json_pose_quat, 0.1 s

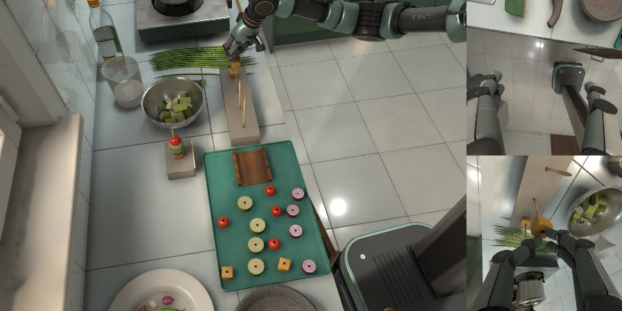R 554 -609 210, 28 -25 -93, 90 40 16, 4, tips 0 -11 145, 12 10 147, -12 10 147. L 411 361 278, 0 0 -100, 0 -100 0, 126, tips 0 75 145, 12 -74 147, -12 -74 147. Base. Camera 768 300 1014, -12 -55 -82, -97 25 -3
{"right": {"position": [0.554, -0.609, 0.210], "rotation": [0.190, 0.546, 0.815, -0.027], "gripper": 0.004, "thumb": [0.000, -0.011, 0.145], "index": [0.012, 0.010, 0.147], "middle": [-0.012, 0.010, 0.147]}, "left": {"position": [0.411, 0.361, 0.278], "rotation": [0.000, -1.000, 0.000, 0.001], "gripper": 0.126, "thumb": [0.000, 0.075, 0.145], "index": [0.012, -0.074, 0.147], "middle": [-0.012, -0.074, 0.147]}, "base": [0.000, 0.000, 0.000]}

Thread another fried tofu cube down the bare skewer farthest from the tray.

{"right": {"position": [0.553, -0.609, 0.188], "rotation": [0.189, 0.542, 0.819, -0.026], "gripper": 0.005, "index": [0.012, 0.011, 0.146], "middle": [-0.012, 0.010, 0.146]}, "left": {"position": [0.411, 0.362, 0.278], "rotation": [-0.001, -1.000, 0.000, 0.001]}}
